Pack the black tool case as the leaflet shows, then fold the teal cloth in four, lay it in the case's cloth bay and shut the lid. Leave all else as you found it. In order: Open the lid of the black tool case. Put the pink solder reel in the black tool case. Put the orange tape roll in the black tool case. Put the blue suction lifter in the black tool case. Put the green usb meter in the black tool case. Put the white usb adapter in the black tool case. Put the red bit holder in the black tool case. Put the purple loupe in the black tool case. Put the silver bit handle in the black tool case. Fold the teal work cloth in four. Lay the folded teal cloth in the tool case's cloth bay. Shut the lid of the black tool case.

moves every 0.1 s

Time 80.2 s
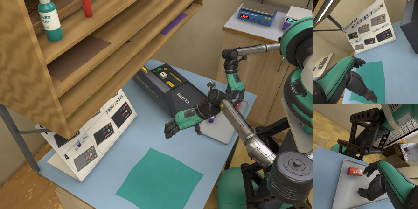C545 R596742499483599496559507420043t515518624i524576625m506576625r490540566l479539560e664694545 L526705416500600500600500493096t515512623i521394624m504394625r487393622l472396602e580647335

R521493496504467488500e463481520
R516495500504473487500e461479519
R511498503504481489500e468485512
R506500502503490493500e481491506
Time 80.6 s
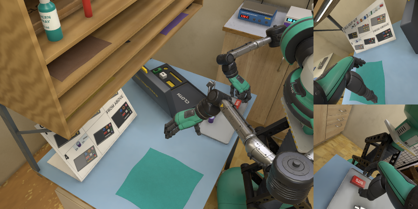C545 R602740499500600499584500446043t515518624i524576625m506576625r490540566l479539560e649686552 L526706416500600500600500493096t515512623i521394624m504394625r487393622l472396602e580647335

R503500501e491493503
hold
R500500500500500500500
hold
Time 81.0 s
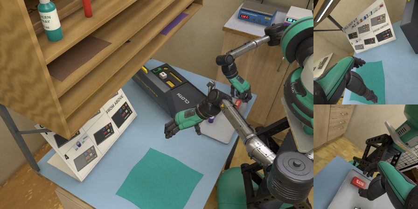C545 R602740499501600500585499447043t515518624i524576625m506576625r490540566l479539560e647685553 L526705416500600500600500493096t515512623i521394624m504394625r487393622l472396602e580647335

R500500500
R501501500t500502500i500498500m500498500
R501509498500499500500t500506500i500497500
R501518496500498500500t500502500i500498500
